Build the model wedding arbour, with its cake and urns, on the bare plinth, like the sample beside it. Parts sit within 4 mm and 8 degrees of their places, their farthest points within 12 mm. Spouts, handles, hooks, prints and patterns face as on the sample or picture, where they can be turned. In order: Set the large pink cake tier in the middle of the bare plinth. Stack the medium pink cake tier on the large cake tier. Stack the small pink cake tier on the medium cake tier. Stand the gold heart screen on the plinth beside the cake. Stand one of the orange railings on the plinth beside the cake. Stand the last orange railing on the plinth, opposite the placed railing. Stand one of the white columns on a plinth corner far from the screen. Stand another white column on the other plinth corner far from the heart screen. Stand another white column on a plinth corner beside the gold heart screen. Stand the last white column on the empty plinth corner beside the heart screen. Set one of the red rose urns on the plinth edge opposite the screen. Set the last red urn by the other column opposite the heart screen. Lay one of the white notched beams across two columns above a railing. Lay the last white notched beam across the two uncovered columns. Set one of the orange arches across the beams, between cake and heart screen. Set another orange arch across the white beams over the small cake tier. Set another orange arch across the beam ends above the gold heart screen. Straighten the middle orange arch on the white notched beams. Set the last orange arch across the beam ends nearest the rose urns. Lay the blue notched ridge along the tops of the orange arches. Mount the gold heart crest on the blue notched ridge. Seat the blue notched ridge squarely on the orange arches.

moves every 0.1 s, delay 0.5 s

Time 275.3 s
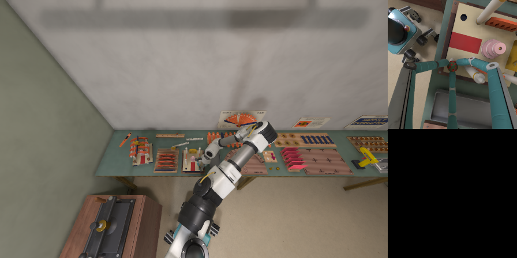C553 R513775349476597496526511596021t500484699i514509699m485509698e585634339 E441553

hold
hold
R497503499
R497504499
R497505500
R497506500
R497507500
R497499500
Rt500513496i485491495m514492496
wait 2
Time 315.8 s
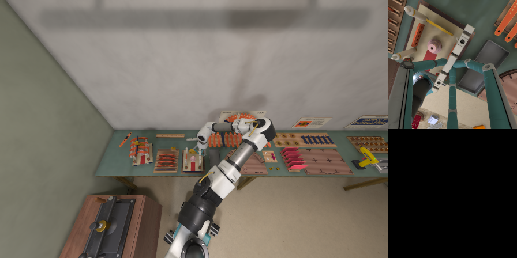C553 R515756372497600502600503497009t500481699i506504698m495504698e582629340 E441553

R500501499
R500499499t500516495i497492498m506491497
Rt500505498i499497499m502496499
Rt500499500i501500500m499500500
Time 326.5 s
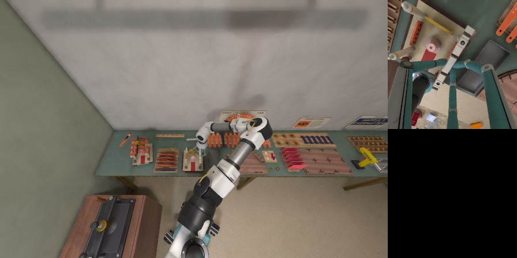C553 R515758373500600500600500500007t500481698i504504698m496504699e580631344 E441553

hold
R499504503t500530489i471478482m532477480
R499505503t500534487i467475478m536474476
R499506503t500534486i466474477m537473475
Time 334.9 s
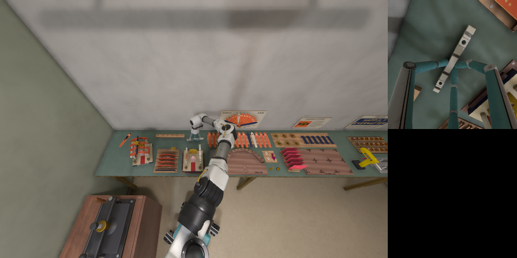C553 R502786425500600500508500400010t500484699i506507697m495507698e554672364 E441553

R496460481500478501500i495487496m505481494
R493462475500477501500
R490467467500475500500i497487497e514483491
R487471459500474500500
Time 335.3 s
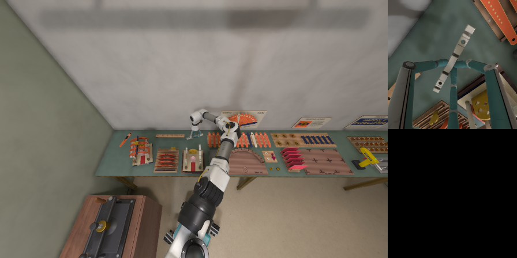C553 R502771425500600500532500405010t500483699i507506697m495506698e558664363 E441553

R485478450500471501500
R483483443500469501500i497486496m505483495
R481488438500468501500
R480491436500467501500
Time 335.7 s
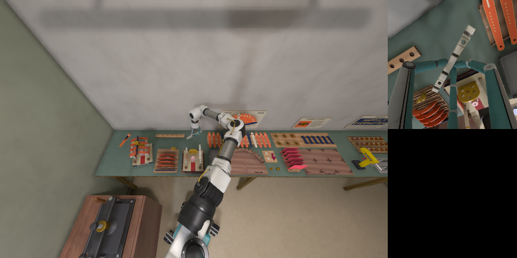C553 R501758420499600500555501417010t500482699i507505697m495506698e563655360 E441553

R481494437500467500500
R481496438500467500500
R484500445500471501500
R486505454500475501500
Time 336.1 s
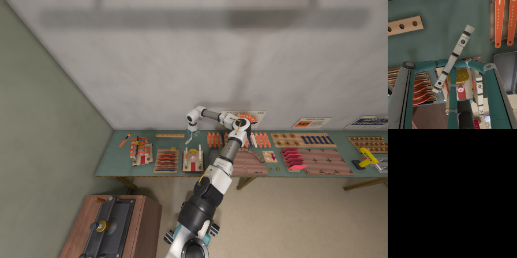C553 R495750403498600500582502443010t500482699i508505697m495506698e569648356 E441553

R491510468500482501500
R494513480500488500500
R498510491
hold
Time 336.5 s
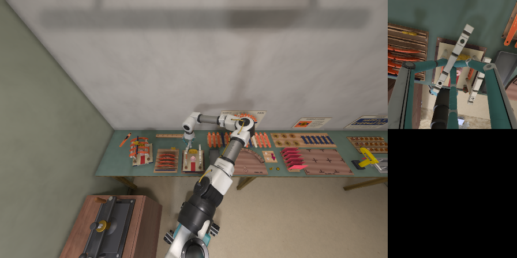C553 R490748385498600501596502474010t500482699i508505697m495506698e570645355 E441553

hold
hold
Rt500522492m504483495
hold
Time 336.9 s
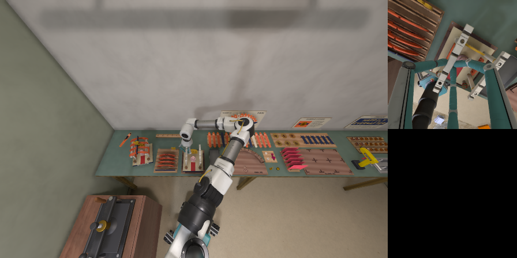C553 R486751373497600500600503498010t500482699i508505697m495506698e569646356 E441553

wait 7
R499499498500501501500
R499499498501502501500
R499499497502502502500
R500499497502503502500
R500500497502503502500
R499499497502503502500
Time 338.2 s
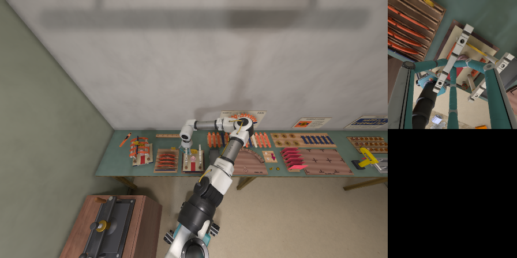C553 R486753372497600500600503499010t500482699i508505697m495505698e569647356 E441553

hold
hold
R500499498
hold
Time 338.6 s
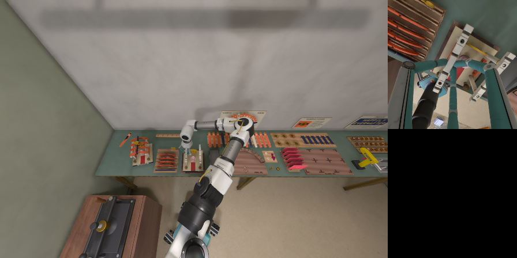C553 R485753372495600502600505497010t500482699i508505697m495505698e570645355 E441553

hold
hold
hold
hold
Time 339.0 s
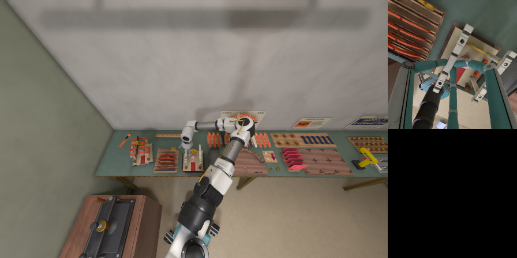C553 R485753372494600503600506495010t500482699i508505697m495505698e570645355 E441553

Rt500523492i498487497
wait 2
R500499499500500501500
R501499499500501502500
R501500499500501503500
R501501498
R500503498
R500504499
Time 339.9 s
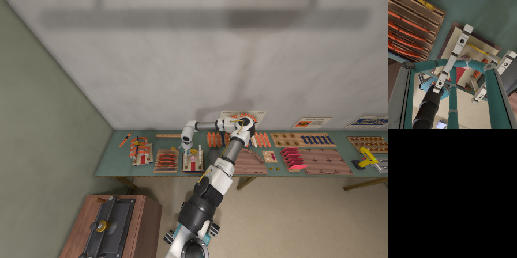C553 R485753372494600503600506495010t500482699i508505698m495506698e570645355 E441553

R500504499
R500504499
R500504498
R500506499
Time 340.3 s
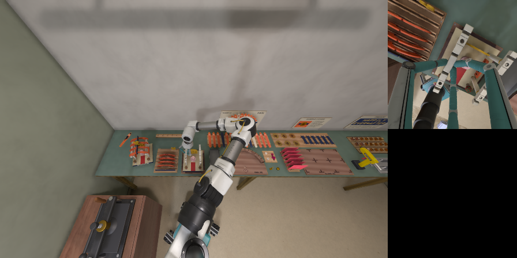C553 R485754372491600503599509494010t500482699i508505698m495506698e571644354 E441553

R500505499
R500505499
hold
hold
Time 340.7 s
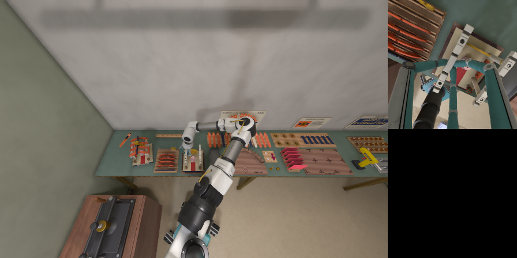C553 R485755372491600503599509494010t500482699i508505698m495506698e571644355 E441553

R500499499
hold
hold
hold
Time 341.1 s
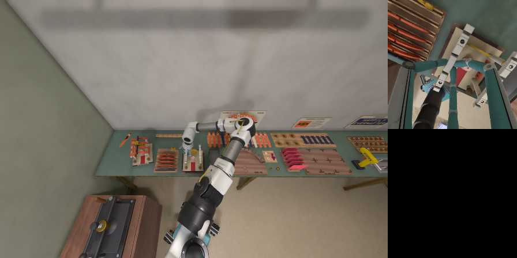C553 R485757372491600503599509494010t500482699i508505697m495506698e570645355 E441553

hold
hold
R500501498t500532486i493484494m508480493
R500502498t500543479i479476486m521473484
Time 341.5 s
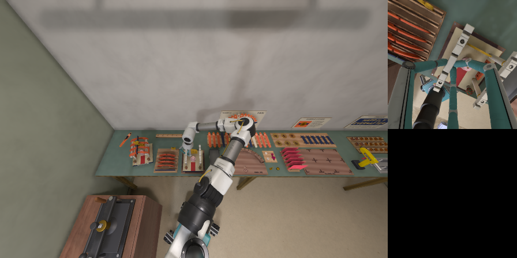C553 R485757372491600503599509494010t500482699i508505697m495506698e570645355 E441553

R500504497t500545478i477474484m524471482
R500506497t500539482m523470482
R500507497m522469483
R500508497m521469483
Ri479473485m520469484
Ri480473486m519468484
hold
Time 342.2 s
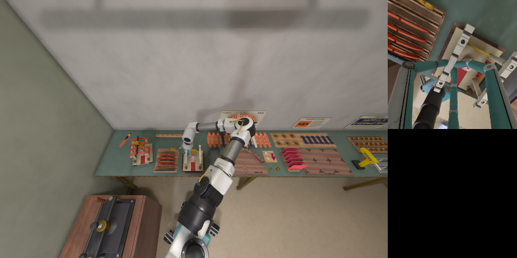C553 R485757372491600504599509494009t500484698i507506697m496507697e570645355 E441553

Ri481473486m517468484
hold
Ri482474487m516467485
Rt500535485i488476490m511472489
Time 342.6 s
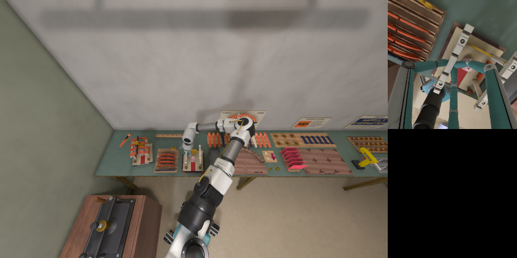C553 R485758372491600504599509494008t500483698i506505697m497506697e570645356 E441553

R500503498500500500500t500532487i491478493m508475492
R500502499t500517495i494491497m506491497
R500501499t500501500i499500500m501500500
Rt500499500i500501500m499500500
R500501499t500499500i501500500m499500500
Rt500499500i502500500m498500500
R500499498t500498500i503501500m498501500
Rt500492500i512505501m486505501
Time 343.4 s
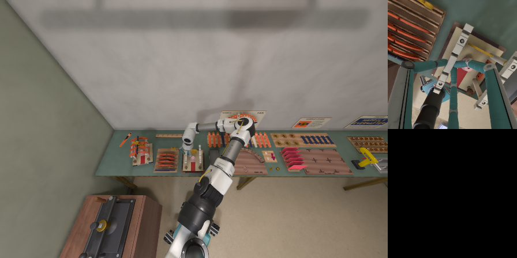C553 R485758372491599504599510494009t500483698i507505697m497506697e570645356 E441553

Rt500491501i512506502m483506502
Rt500495501m487504502
Rt500501500i504502501
R500497498t500504500
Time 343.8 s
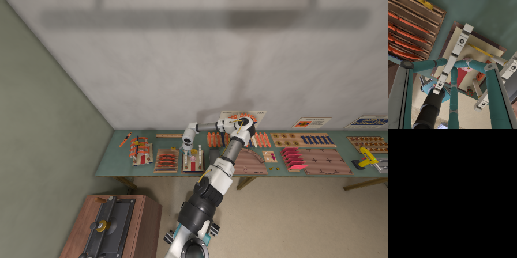C553 R485758372491600504599509494014t500480699i508507697m495507697e570645356 E441553

R500490498m499500500
R499481498500502500500i498499500m502498500
R498470499499509500500t500505500i497498500m504497500
R495463499498518500500t500505500i497498500
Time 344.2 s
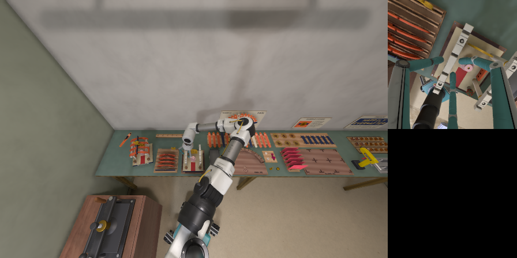C553 R485758372491600504599509494038t500471700i520512699m480513699e570645355 E441553

R491463500498523499500t500505500i497498500m504498500
R485469501498524499500t500504500i497498500
R473481503497526499500t500503499i497498499m504498499
R462494505497530499500t500509497i490494496m511494496
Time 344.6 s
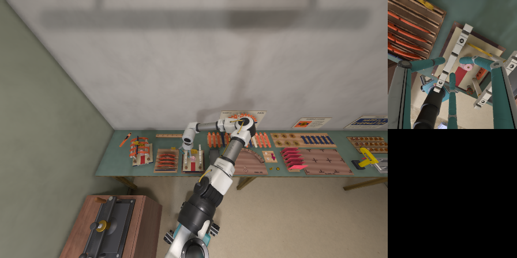C553 R485756371491600504599509493036t500475700i521512699m479512699e570644355 E441553

R452511507497535499500t500501500i499499500m501499500
R448524507497539499500t500505499i494497499m505497499
R446532507497542498500t500495502i504503503m494503503
R447536507498543498500
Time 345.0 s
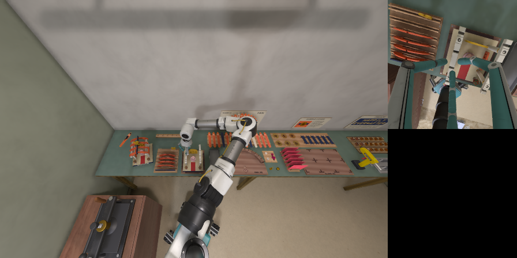C553 R482745372492600504595508471025t500481700i517510699m484509699e571643354 E441553

R447538507498544498500
R450539506499543498500t500499500m498501500e448550507
R457538505499539498500i501500500e453541503
R465534504500533498500e461530501
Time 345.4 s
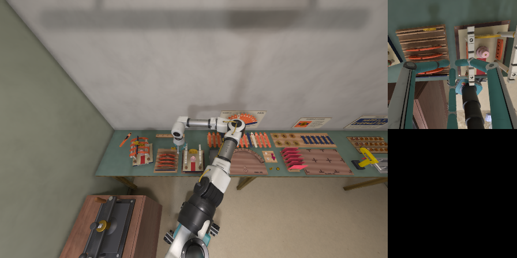C553 R468746374495600502578506437014t500486698i512507698m489506698e560659363 E441553

R476528503500526499500e473522499
R486521501501519499500
R494513500501511500500
hold
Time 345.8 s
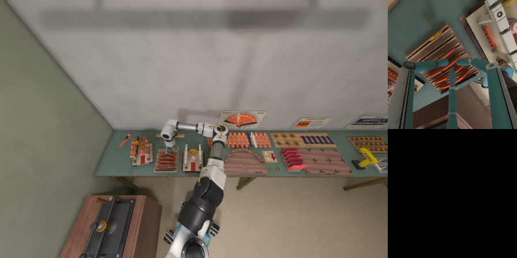C553 R451759377498600500537501407021t500482700i514509700m485508700e541681368 E441553

hold
hold
hold
R500506499
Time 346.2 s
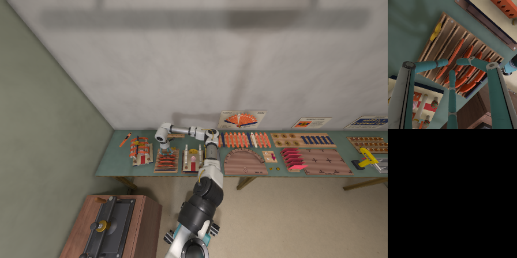C553 R442771378500600500503500400022t500483699i515509700m485509699e529690368 E441553

R500513499499500500500t500502500i497498500m502499500
R500518498t500504500i495497500m504498500
R500516499t500504500m504498500
R500510499t500504500i495497500m504498500
Rt500504500i495497500m504498500
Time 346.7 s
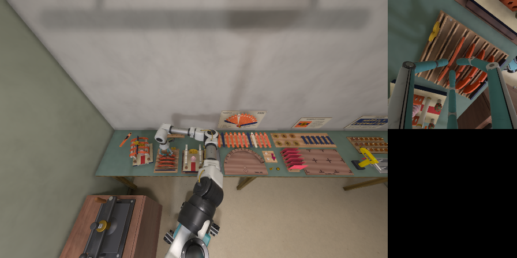C553 R441772379500600500500500400022t500483699i515509700m485509699e529691368 E441553

Rt500504500i495497500m504497500
Rt500501500i499500500m504497500
Rt500499500m505497500
Rm505497500
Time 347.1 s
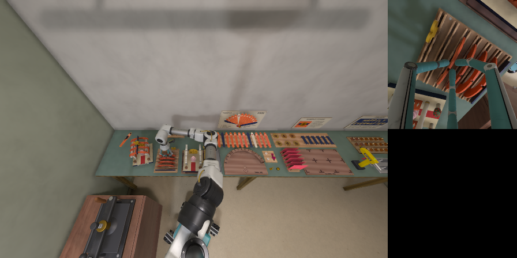C553 R441777379500600499500499400014t500486699i511506700m488507699e529693367 E441553

Rt500502499i498498499m502499499
Rt500509497i490493496m509494495
Rt500516495i482489492m517490491
Rt500519492i477486488m523486488
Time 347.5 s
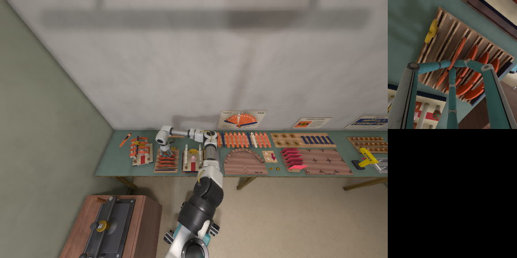C553 R441778379500600499500499400007t500489700i507505700m492505700e529693367 E441553

Rt500518493
hold
hold
R500491498
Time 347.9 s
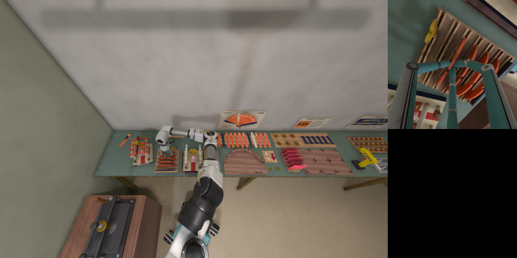C553 R441778379500600499500499400003t500489699i506504699m495504700e529693367 E441553

R500483498
R500471498
R501461498501500500500
R502453498
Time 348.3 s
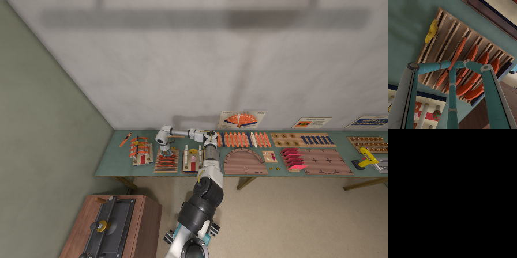C553 R441778379500600499500499400000t500491698i504503699m496503699e529693367 E441553

R505449498
R509451498
R513455498
R521460498500499500500
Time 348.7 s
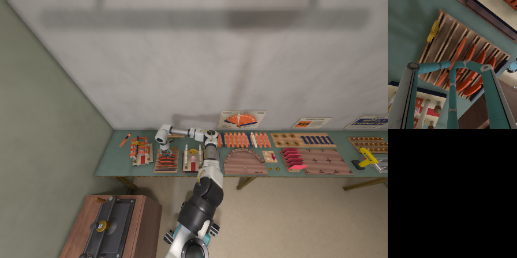C553 R441771379500600500500500400000t500491698i504504699m496503699e529690368 E441553

R528464497
R538468497
R547474497
R556480497501500500500
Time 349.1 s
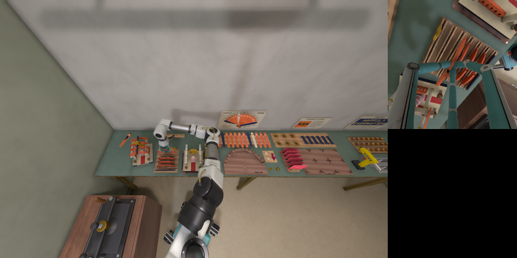C553 R444755379500600501500501400000t500491698i504504699m496503699e532684369 E441553

R563485497
R567489496
R568491496
R567492496500499500500e549431463
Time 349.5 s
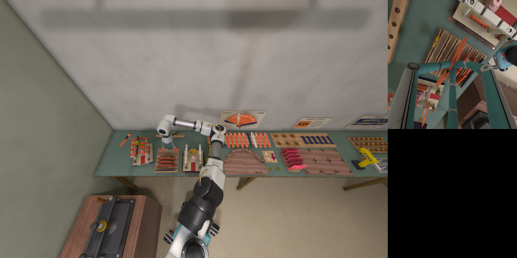C553 R455744378500600501501501400000t500491698i504504699m496503699e544675368 E441553

R565495496
R559499497
R551505497
R535510498
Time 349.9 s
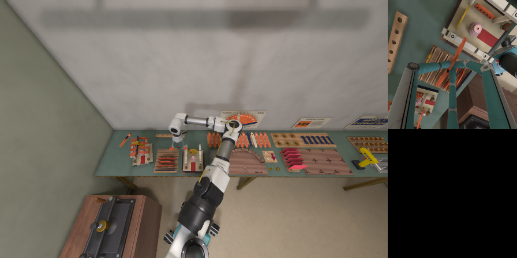C553 R473741378499600502501502400000t500491698i504504699m496503699e559660363 E441553

R520513499
R509510499
R503506499501500499500
hold
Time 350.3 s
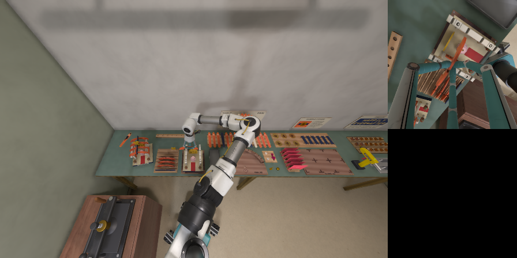C553 R496740378499600502502502400000t500491698i504503699m496503699e575636349 E441553

hold
hold
hold
hold
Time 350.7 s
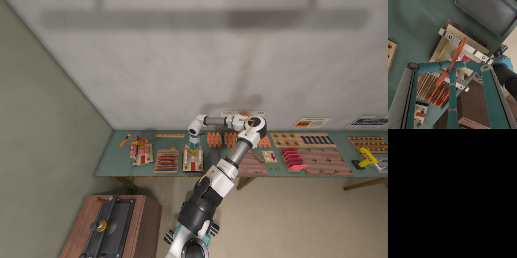C553 R502744378499600502502502400000t500491698i504503699m496503699e577633346 E441553

hold
hold
hold
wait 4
R499500498
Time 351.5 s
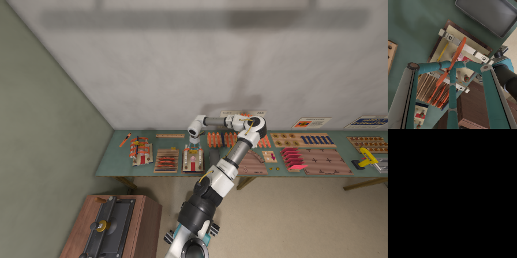C553 R502744378500600503502503400000t500491698i504503699m496503699e577633346 E441553

R498501498
R498502498
R499503499
R500504499
R500505499
R500505499
R500505499
R500505498
R500506499
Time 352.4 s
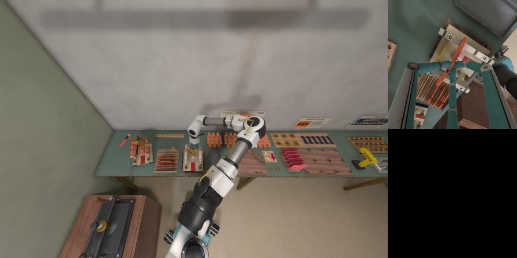C553 R501745377500600503502503400000t500491698i504503699m496503699e577634347 E441553

R500499499
R499495499
hold
hold
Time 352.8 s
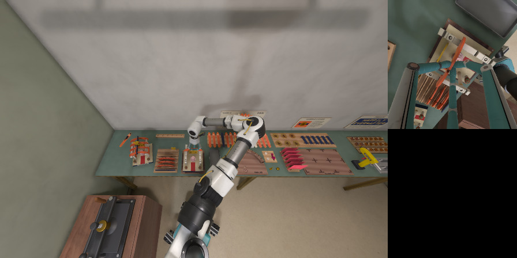C553 R501747378500600503502503400000t500491698i504503699m496504699e576634347 E441553

hold
hold
hold
hold
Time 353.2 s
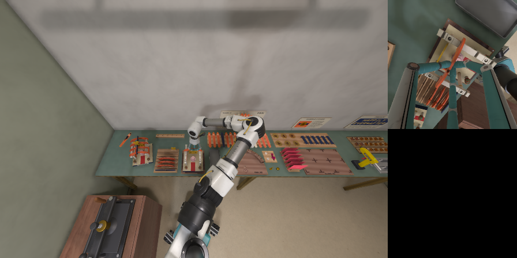C553 R501748378500600503502503400000t500491698i504503699m496503699e576635347 E441553

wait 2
R500498498500499500500
hold
R499499498
R499501498
R499503498
R500504499
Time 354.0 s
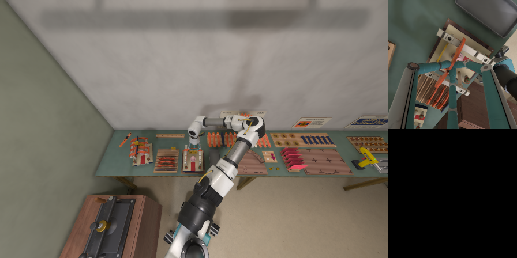C553 R501747378500600503502503400000t500491698i504504699m496503699e576634347 E441553

R500504499
R501505498
R500504498
R500503498
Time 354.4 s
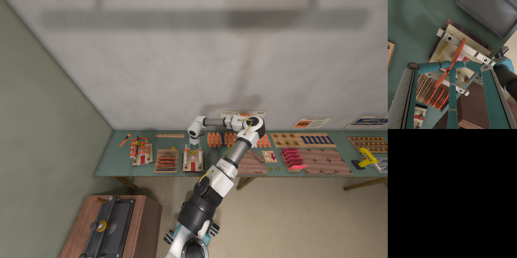C553 R501747377500600503503503400000t500491698i504503699m496503699e576634347 E441553

hold
hold
R500499499
hold
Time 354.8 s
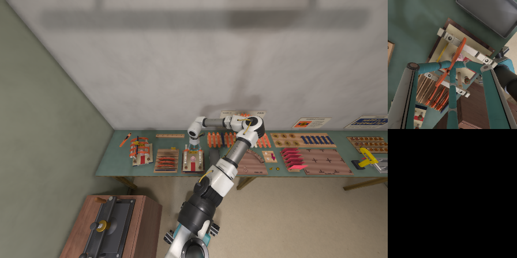C553 R501749377500600503503503400000t500491698i504503699m496503699e576635348 E441553

hold
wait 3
R502499498
Rt500513495i484490492m517490492
Rt500505499i494496498m506497498
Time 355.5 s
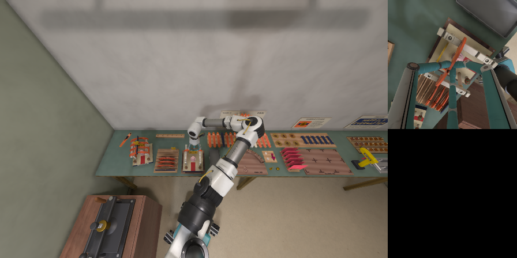C553 R501749378500600503503503400000t500491698i504503699m496503699e576635348 E441553

Rt500499500i501500500m500501500
Rt500499500i501501500m499501500
Rt500499500i502501500m499501500
Rt500498500i502501500m499501500
Rt500495500i506502500m495502500
Rt500494500i506503500m494503500
Rt500497500i505502500
Rt500501500i503501500m497501500
